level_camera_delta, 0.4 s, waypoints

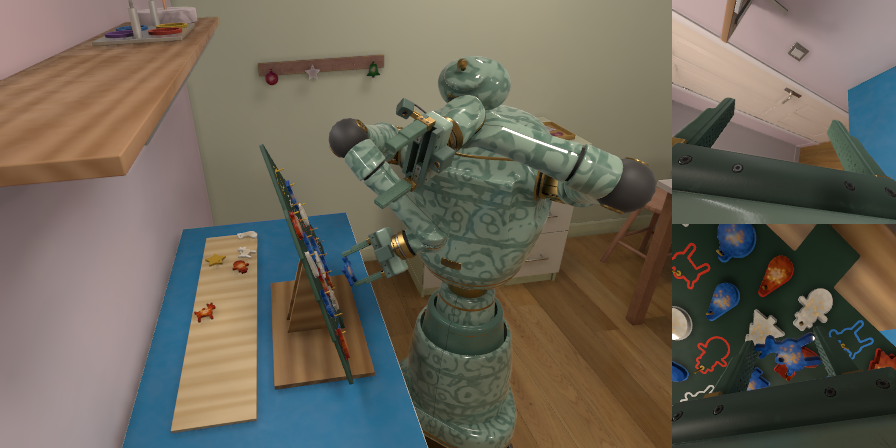R 16 666 957, -87 49 8, 37 75 -55, 67. L 70 300 683, -72 16 -68, -11 94 33, 110. Base. Camera 862, -2 49 87, 100 4 0

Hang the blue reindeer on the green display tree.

R508557442512472519490 L500500500500500500501
